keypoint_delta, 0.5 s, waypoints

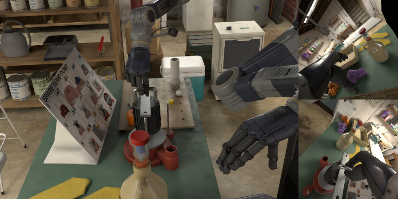R -40 541 961, 0 100 0, -16 0 -99, 0, tips 14 40 124, 24 52 126, 6 50 124, -10 43 56, -22 42 51. L 179 478 533, -24 96 -13, 95 26 17, 96, tips 15 12 123, 21 -106 124, 4 -106 125, -13 -107 122, -28 -104 102. Base. Camera 789, -2 51 86, 100 5 0

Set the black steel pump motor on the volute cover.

R501508500500499499500499499t504518493i497489496m499495497r500500501l500500500 L501500500500499500500499500 B500500500
